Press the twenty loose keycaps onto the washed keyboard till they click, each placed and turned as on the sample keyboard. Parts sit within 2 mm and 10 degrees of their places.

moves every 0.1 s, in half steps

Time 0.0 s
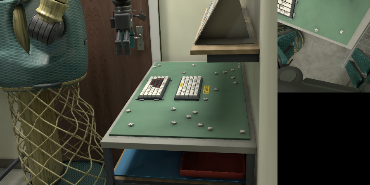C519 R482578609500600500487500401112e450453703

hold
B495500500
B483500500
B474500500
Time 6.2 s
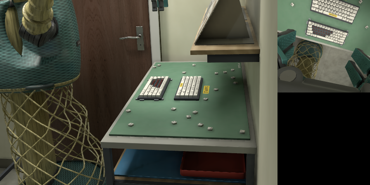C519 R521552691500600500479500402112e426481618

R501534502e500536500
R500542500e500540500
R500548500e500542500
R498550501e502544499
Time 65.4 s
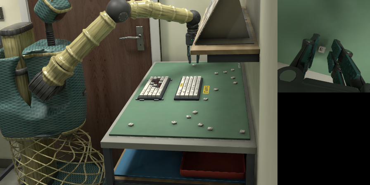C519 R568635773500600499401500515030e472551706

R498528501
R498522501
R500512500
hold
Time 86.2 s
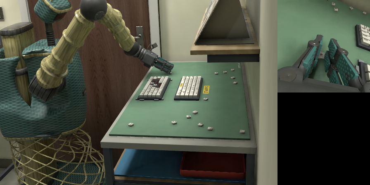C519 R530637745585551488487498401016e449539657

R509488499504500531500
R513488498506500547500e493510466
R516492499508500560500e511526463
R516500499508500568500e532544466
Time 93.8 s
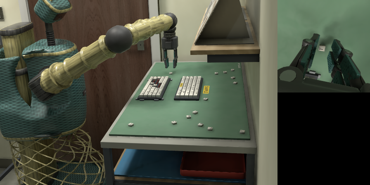C519 R533633749500600498598500481030e474573646

R496506501503474501500
hold
R500502500500498500500
hold
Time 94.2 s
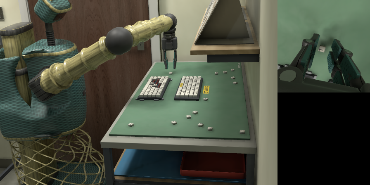C519 R533634749499600499599500488030e474575645

hold
R500508500
R500516500
R500524500
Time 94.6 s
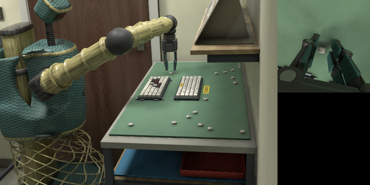C519 R533636749499600499599500488030e474575645

R500526500
R501520502e505512497
R499512503e505512497
R498506501
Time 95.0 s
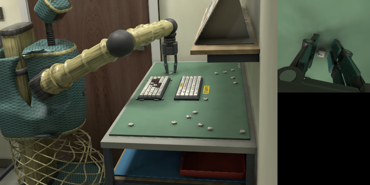C519 R533640749499600499599501488030e475577644

hold
hold
R500500500500500500481
hold
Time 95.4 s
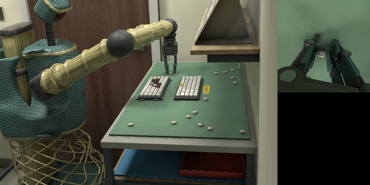C519 R533640749499600499599501488017e475578644

hold
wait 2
R500500500500500500494
hold
hold
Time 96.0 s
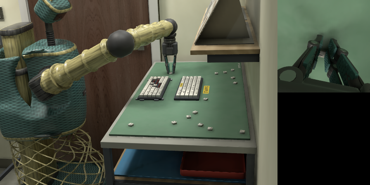C519 R533640749499600499599501488016e475578644

R500484500500502500500
R501468497500508500500
R498456487500530500500
R497454471500554500500e471466486
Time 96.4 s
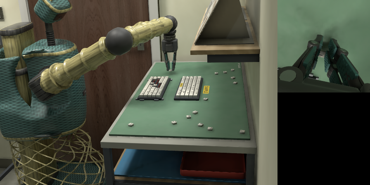C519 R533636748499600499598501483016e473574644

R497458453500574500500e463466474
R496468442500588500500e456464467
R493480437500594500500e453466464
R489492435498594501500e452470462
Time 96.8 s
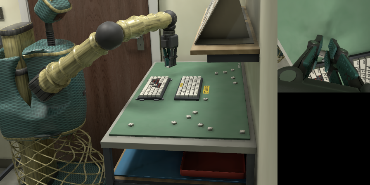C519 R532628736500600499566500425016e464566637

R490500432498594501500e451470464
R488500430500594500500e449472465
R485498433500594500500e446472464
R482498432498594501500e446472467
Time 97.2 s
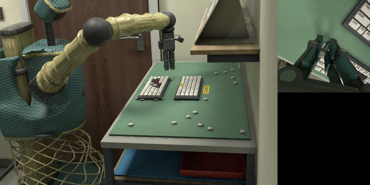C519 R529628721500600499501499400016e453560629

R481498433498594501500e442472469
R476500434500594500500e441474470
R473498433500594500500e439474472
R473498436498594501500e441474475
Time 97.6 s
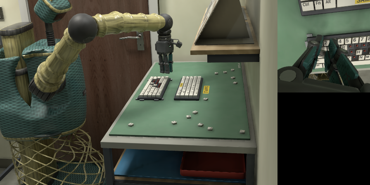C519 R525628708499600500443499418016e439555622

R474500438498594501500e442476479
R471504440498594501500e441476482
R470510443500592500500e443476484
R473518450500586500500e450478488
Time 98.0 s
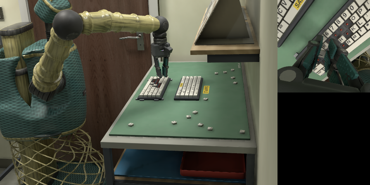C519 R518629693499600500401499483016e427550618

R481524465498568501500e467484494
R487526477498546501500e480492499
R493522490500524500500e492496498
R496518498500508500500e502500499
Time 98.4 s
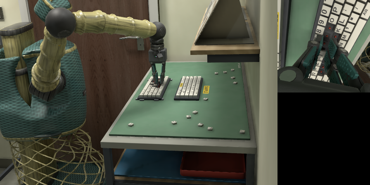C519 R514633687499600499402499520016e422548617

R500512500e503502501
Re502504499
R500500500
hold
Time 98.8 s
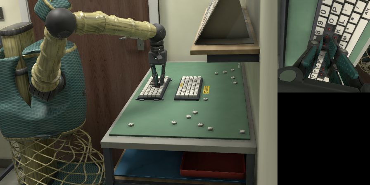C519 R514635687499600499402499521016e422548617

hold
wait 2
R499500503500498500500
hold
hold
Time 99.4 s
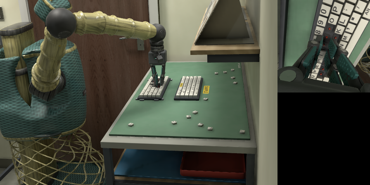C519 R514636687499600499402499520016e422548617

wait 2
R500500500500500500510
hold
R500500500500500500506
hold
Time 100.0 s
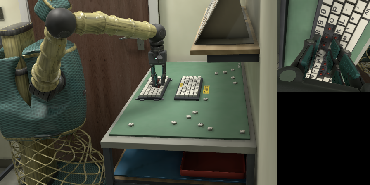C519 R514635687499600499402499520026e422548617

R500500500
R498496501
R500492500498500501504
R501490497493500500500
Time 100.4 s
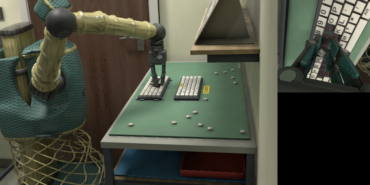C519 R514635687499600499402499520022e422548617

R498492494487500502500
R498494497489500502500
hold
hold
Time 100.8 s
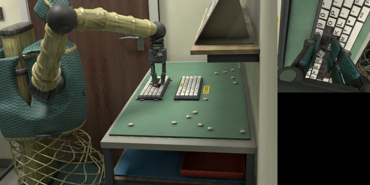C519 R514634686497600493402499520026e422545620

hold
hold
R500500500
hold
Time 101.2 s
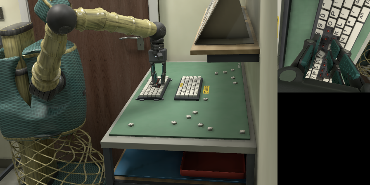C519 R514634686498600493402499520026e422545620

hold
hold
R500500500500498500474
hold
hold
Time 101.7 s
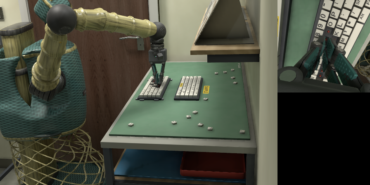C519 R514634686498600493402499519000e422545620

R499498503
R499500503
R500506500
R500508500
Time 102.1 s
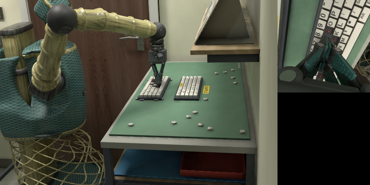C519 R514635686498600493402499519000e423545620

R500508500
R501506502500490500500e505508494
R506502501500470500500e509518484
R509502499500452500500
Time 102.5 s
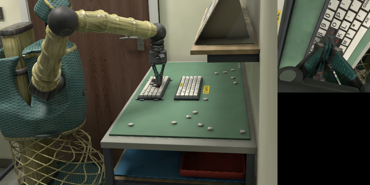C519 R515635686499600493400499505000e424547619

R510502500500446500500e511526480
R508500502499456498500e509522484
R504500499500478500500
hold
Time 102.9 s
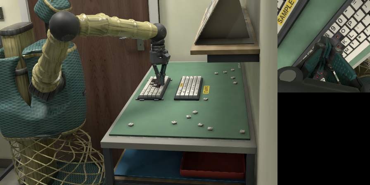C519 R516635686501600493402499479000e425551616

R500496500
R498492501498500501520
R499490503
R501492502
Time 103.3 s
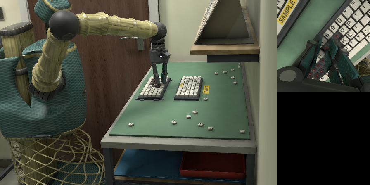C519 R516634686500600492402498479026e425550616

hold
hold
hold
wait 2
R498500501499500498474
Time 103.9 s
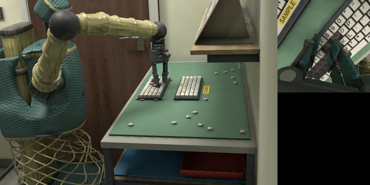C519 R516634686500600492402498479026e425550616

hold
hold
hold
R501502502
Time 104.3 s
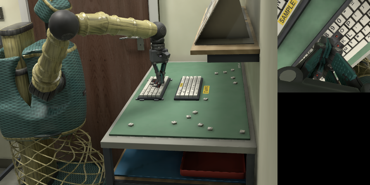C519 R516634686501600492402499479000e425550616

R501508502
R500516500
R500522500
R500524500
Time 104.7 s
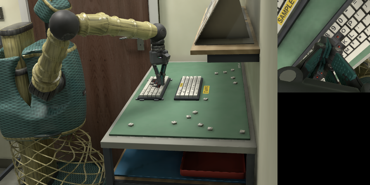C519 R516636686501600492402499479000e425550616

R500532500e510514493
R500536500e511514495
Re510508500
R500536500497500502500
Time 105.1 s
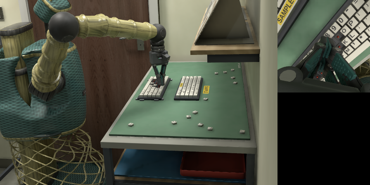C519 R516636686501600494402500479000e425552615

hold
hold
R500504500
R502474499494500502524
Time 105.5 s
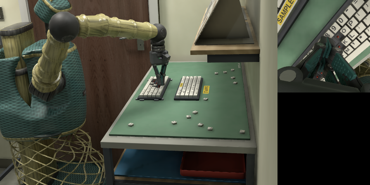C519 R516635686500600493402499479000e425552615

R510454490493494500500e495484511
R521448478491488497500e497490507
R546464451485480496500e506494505
R567478432478472493500e515500507
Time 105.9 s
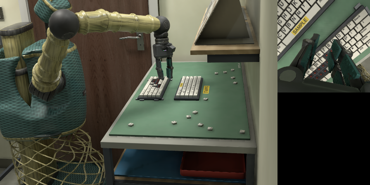C519 R524626678504599485405499468030e425549617

R579488421477468491500e517508503
R581494417478466489500e516512499
R583496416478466486500e513514494
R583496416477466484500e509518489
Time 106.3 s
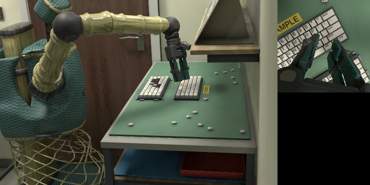C519 R541625660517595472416499446030e428552617

R583504416479466483500e508524483
R580512416480466482500e506526477
R573524423480468482500e503530473
R562530435483470483500e502534472
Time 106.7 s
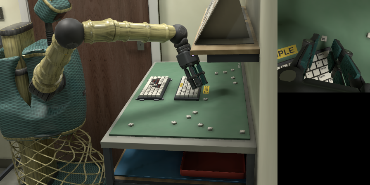C519 R557629643534587466432498427030e430558612

R544526455489478488500
R525516473494488492500
R512506492497494495500
hold
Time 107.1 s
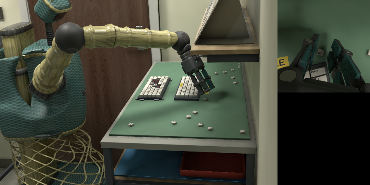C519 R562632638541584465438498421030e430561609

hold
R498500501
R500500500
R503506498
R507514495502502499500
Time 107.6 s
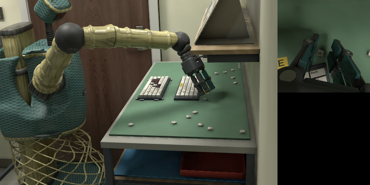C519 R563633637541584465438498422030e430562609

R508522494502504499500
R508524494
R505518497
R502510499
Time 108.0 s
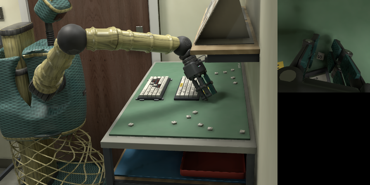C519 R564637636541584465437499423030e432563609

hold
hold
R499500503499500498481
hold
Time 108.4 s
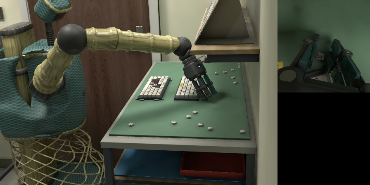C519 R564637636542584465437499423024e432563609

hold
R500498500
hold
R500500500500500500494
hold
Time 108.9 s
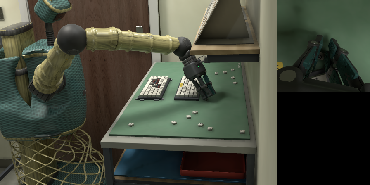C519 R564637636542584465437499423015e432563609

R498502501
hold
hold
R501500502
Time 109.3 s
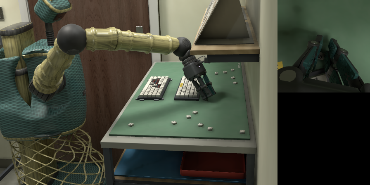C519 R564638636542584465437499423015e432563609

R501498502
R499486503e500500500
R495468506500504500500e498492504
R480454524500514500500e495474518
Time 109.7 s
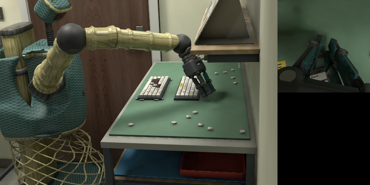C519 R564635637541584465436499423015e432562609

R464448547498524501500e497458534
R448452570498532501500e500448549
R437458582499538503500e501442558
R431474586501542502500e506446561
